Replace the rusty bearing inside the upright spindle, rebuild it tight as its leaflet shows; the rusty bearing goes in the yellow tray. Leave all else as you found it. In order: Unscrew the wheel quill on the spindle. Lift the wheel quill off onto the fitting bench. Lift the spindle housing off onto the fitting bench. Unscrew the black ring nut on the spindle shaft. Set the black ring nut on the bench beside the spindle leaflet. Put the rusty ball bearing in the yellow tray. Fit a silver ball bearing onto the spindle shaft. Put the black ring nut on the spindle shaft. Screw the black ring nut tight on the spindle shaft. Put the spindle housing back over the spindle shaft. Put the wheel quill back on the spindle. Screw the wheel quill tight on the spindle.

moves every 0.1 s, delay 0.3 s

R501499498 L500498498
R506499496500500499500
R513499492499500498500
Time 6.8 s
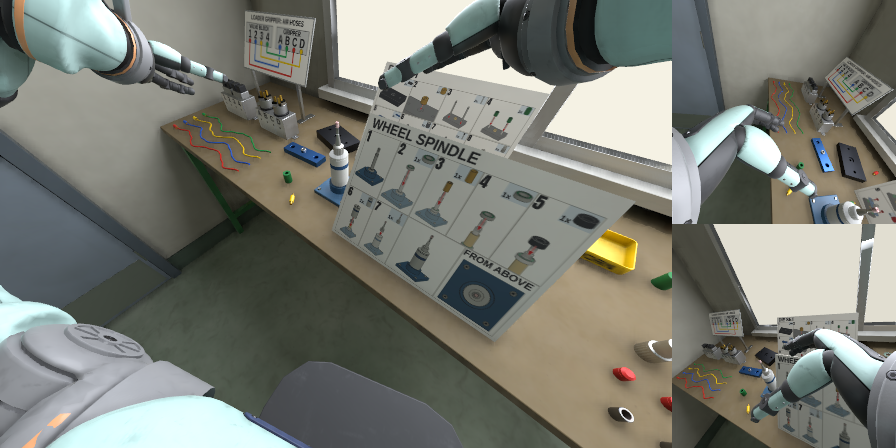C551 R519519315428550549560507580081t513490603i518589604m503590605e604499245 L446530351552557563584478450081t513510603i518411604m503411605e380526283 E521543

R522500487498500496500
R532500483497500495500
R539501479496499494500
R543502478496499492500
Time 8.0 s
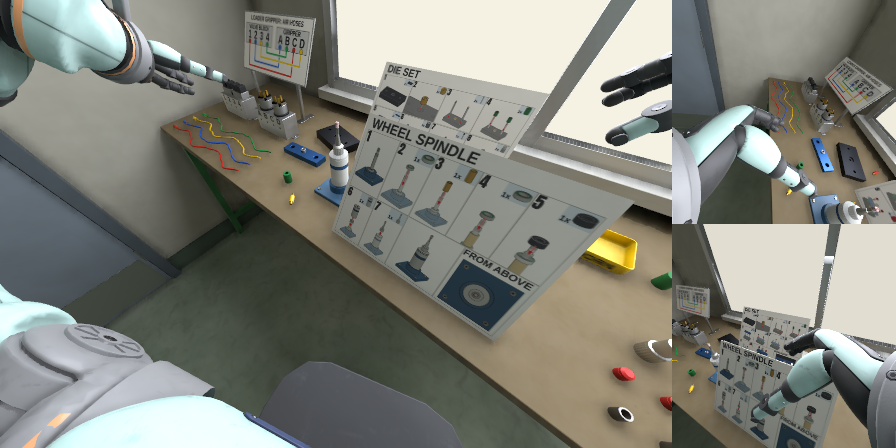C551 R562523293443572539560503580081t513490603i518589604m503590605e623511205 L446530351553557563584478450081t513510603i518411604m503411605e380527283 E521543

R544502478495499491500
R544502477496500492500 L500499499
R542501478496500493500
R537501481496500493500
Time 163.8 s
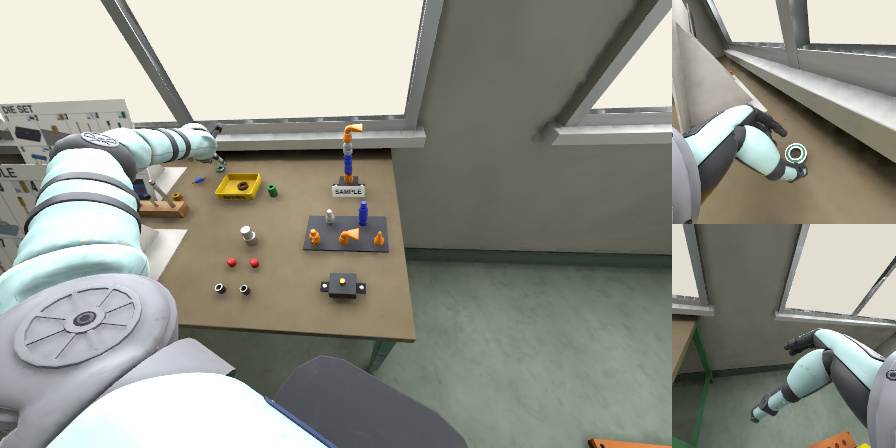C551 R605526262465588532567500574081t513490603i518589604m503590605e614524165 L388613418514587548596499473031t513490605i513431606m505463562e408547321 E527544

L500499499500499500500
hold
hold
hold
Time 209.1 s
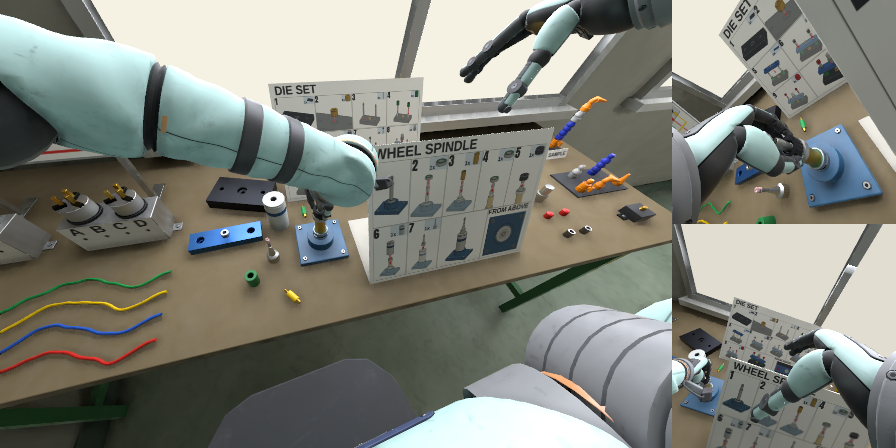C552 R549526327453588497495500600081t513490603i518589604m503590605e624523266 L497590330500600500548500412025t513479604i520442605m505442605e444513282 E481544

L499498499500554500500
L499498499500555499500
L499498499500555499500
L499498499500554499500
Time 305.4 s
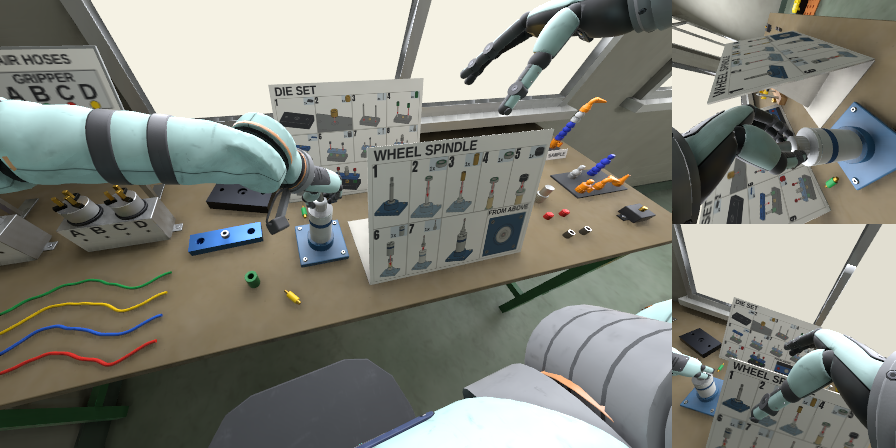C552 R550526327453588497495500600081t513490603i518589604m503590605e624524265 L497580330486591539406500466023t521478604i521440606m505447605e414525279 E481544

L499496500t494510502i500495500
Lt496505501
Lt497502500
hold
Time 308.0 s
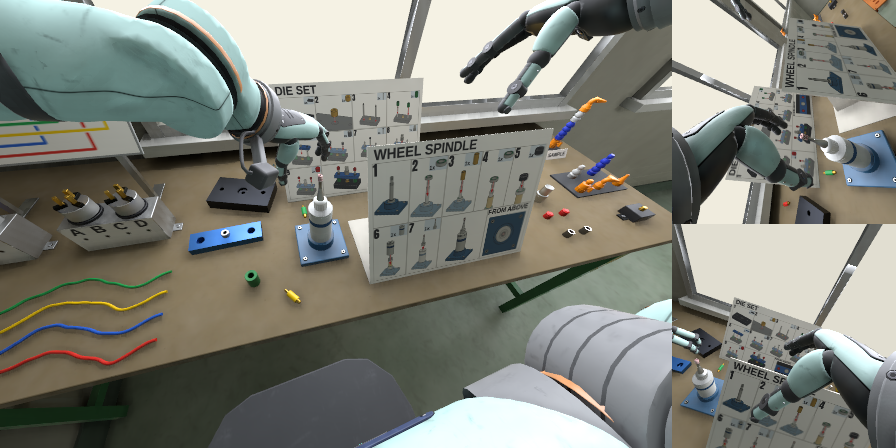C552 R550526327453588497495500600081t513490603i518589604m503590605e624523266 L489557324498597522434515427070t513502604i520420605m505420605e406507267 E481544

L489497491496485491500
L489497490496485491500
L489497490495485491500
L489497491495485491500
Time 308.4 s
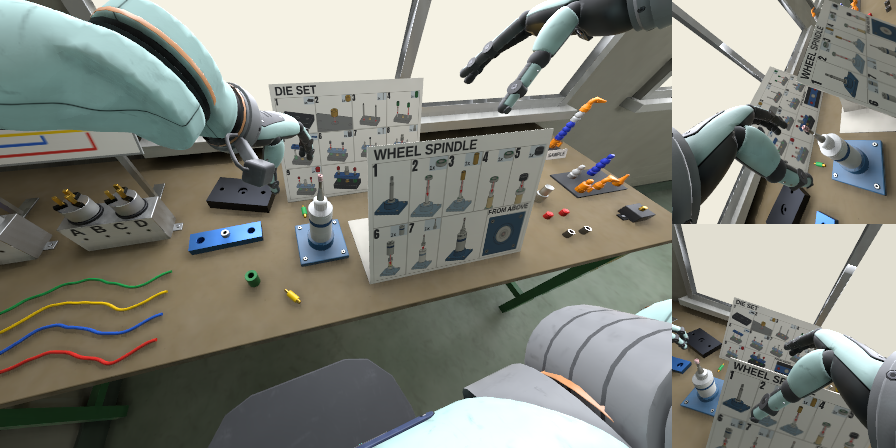C552 R550526327453588497495500600081t513490603i518589604m503590605e624524266 L485556320507598516455518413070t513502604i520420605m505420605e402505263 E481544

L488497491495484491500
L488497490496484491500
L489497490496485491500
L489498490495485491500
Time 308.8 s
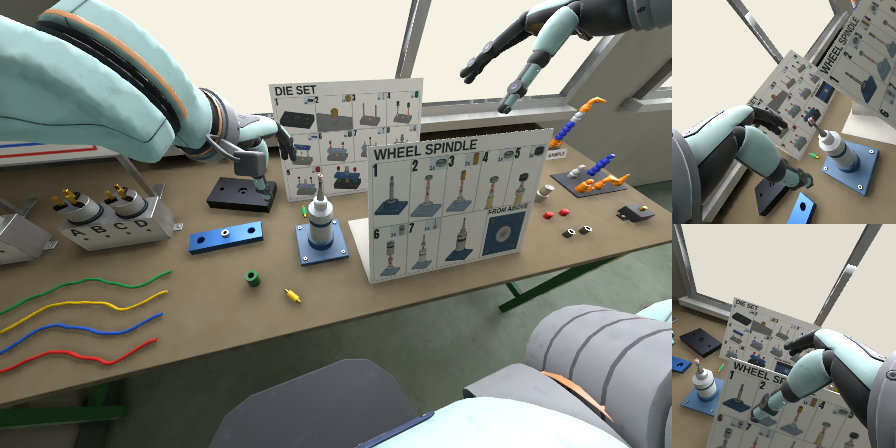C552 R550526327453588497495500600081t513490603i518589604m503590605e624524266 L480555317518598512479516403070t513502604i520420605m505420605e399503259 E481544

L489498490495485491500
L489498490496485491500
L489498490496485492500
L489499491496486492500
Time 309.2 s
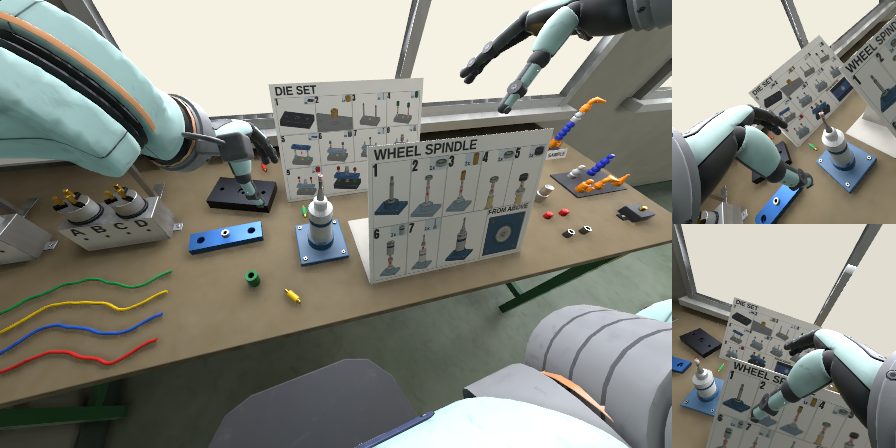C552 R550526327453588497495500600081t513490603i518589604m503590605e624524266 L476554313529595511505510401070t513502604i520420605m505420605e396502254 E481544

L491499492496488493500
L494499495498493496500
hold
hold
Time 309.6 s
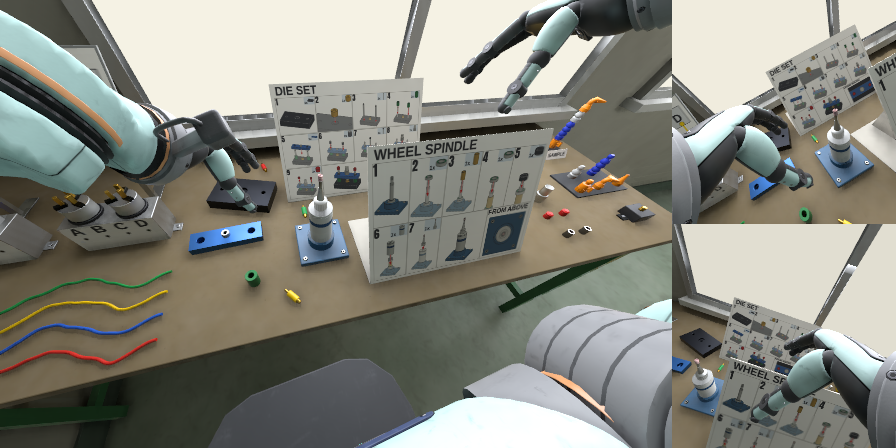C552 R550526327453588497495500600081t513490603i518589604m503590605e624524266 L472554309539591513527502404070t513502604i520420605m505420605e394500250 E481544

hold
hold
hold
hold
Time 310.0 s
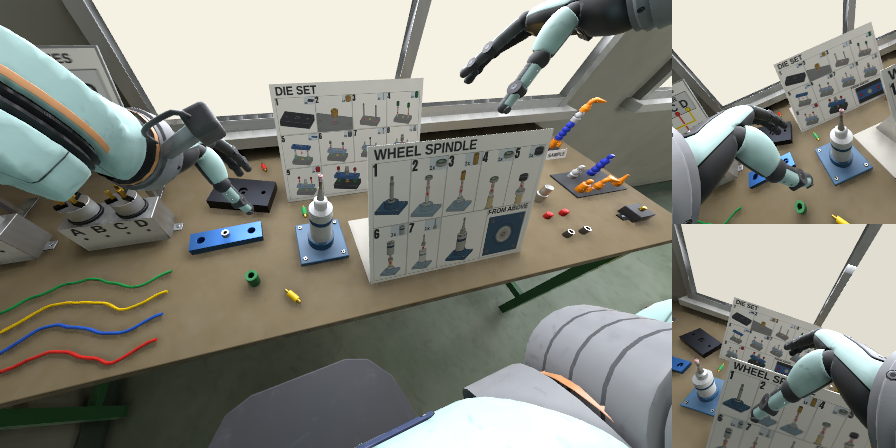C552 R550526327453588497495500600081t513490603i518589604m503590605e624523266 L471554309540591513531500405070t513502604i520420605m505420605e394500250 E481544

hold
hold
hold
hold
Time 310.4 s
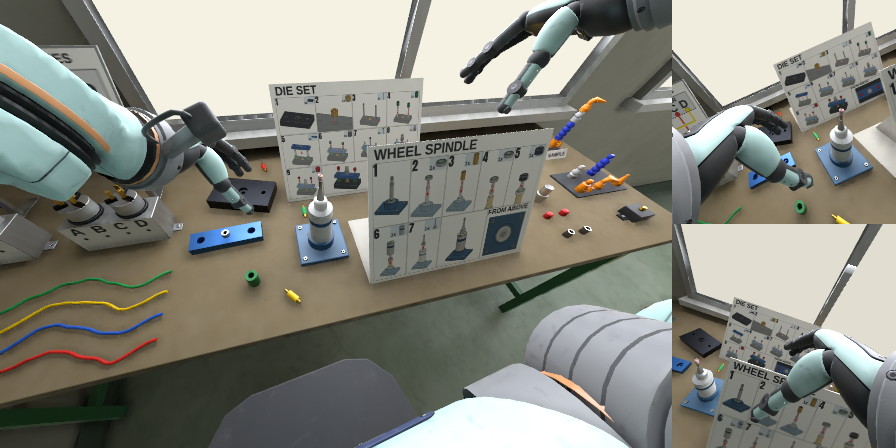C552 R550526327453588497495500600081t513490603i518589604m503590605e625524266 L471554309540591513531500405070t513502604i520420605m505420605e394500250 E481544

hold
hold
hold
hold
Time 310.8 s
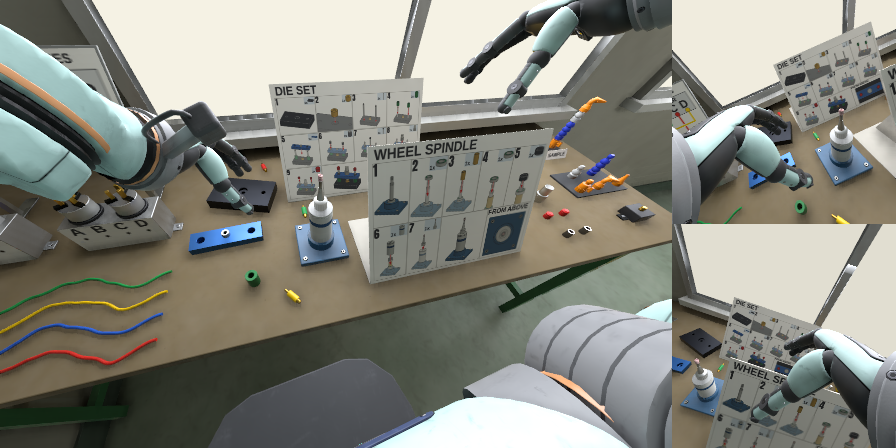C552 R550526327453588497495500600081t513490603i518589604m503590605e625524266 L471554309540591513531500405070t513502604i520420605m505420605e394500250 E481544

done
